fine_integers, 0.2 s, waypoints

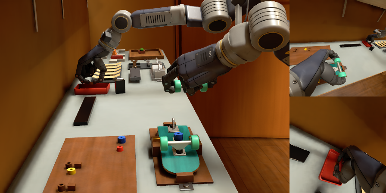R 738 -289 19, 0 0 -100, 100 -6 0, 3, tips 18 33 107, 19 58 108, 6 44 67, -10 42 59, -21 41 54. L 407 149 121, 10 -70 -71, -99 -14 0, 68, tips 15 -6 125, 24 -89 125, 6 -90 126, -10 -43 56, -22 -42 51. Base. Camera 413 1042 331, 10 -96 -26, -99 -10 -3
73803,-28937,1901,-22838,-21499,-15,338,1789,3271,10706,1869,5796,10769,634,4422,6696,-962,4196,5938,-2124,4082,5352,40721,14875,12099,18973,-16467,7850,6822,1504,-650,12456,2380,-8942,12535,552,-9002,12561,-1040,-4258,5596,-2191,-4186,5092,0,0,0

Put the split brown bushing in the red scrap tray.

73867,-28924,385,-22858,-21504,-44,0,1831,3451,10619,1878,5529,10657,635,4424,6622,-971,4199,5897,-2097,4094,5293,40711,14875,12112,18970,-16466,7853,5317,1551,-1927,12429,2404,-8310,12574,497,-8503,12534,-1063,-4234,5597,-2151,-4185,5090,-5,-12,1
